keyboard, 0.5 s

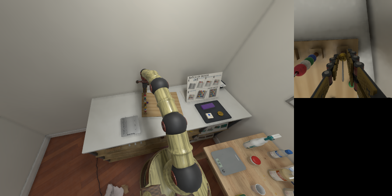R -21 859 783, 0 100 0, -4 0 100, 20. Base. Head -11 51. Camera 1746, 0 78 63, 100 0 0

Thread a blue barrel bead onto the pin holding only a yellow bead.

> d1 z16
